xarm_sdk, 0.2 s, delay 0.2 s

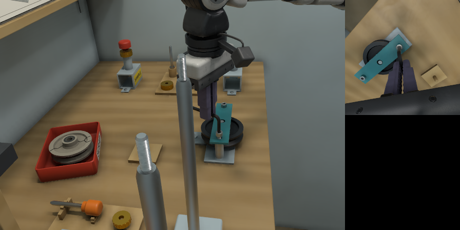R 732 172 104, 0 0 -100, 7 100 0, 5. Base. Camera 458 613 421, 54 -66 -52, -80 -59 -8
arm.set_servo_cartesian([732.2, 171.5, 104.2, 179.8, 0.0, 176.0])
arm.set_gripper_position(38)
base.move(0.0, 0.0, 0.0)

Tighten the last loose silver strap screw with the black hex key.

arm.set_servo_cartesian([732.2, 171.5, 102.6, 179.7, 0.0, 177.3])
arm.set_gripper_position(0)
base.move(0.0, 0.1, 0.0)
